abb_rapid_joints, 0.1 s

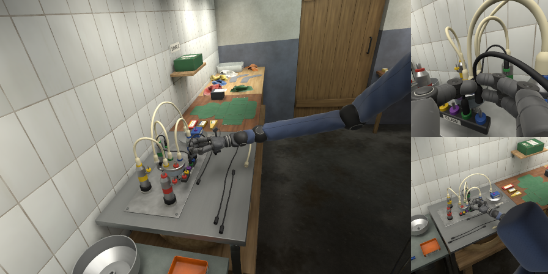R joints 1 37 5 81 -7 8 135, 887 -676 143, 100 1 -1, 1 -99 -16, 2, tips 0 -16 159, 15 4 160, -15 15 161. Torso joints 937. Base. Camera 883 288 701, -8 -88 -47, -98 15 -12
MoveAbsJ [1.1,36.8,5.3,80.9,-6.5,8.2,134.6], vmax, fine, tool0;
g_MoveTo 2.4;
Set_thumb [0.0,-15.7,159.2];
Set_index [15.2,3.9,160.4];
Set_middle [-15.2,14.5,160.8];
Set_torso [936.8];
Set_base [0.0,0.0,0.0];

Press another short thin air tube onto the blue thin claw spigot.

g_MoveTo 0.0;
Set_thumb [0.0,-4.1,152.6];
Set_index [15.2,-4.5,155.6];
Set_middle [-15.2,5.1,156.2];
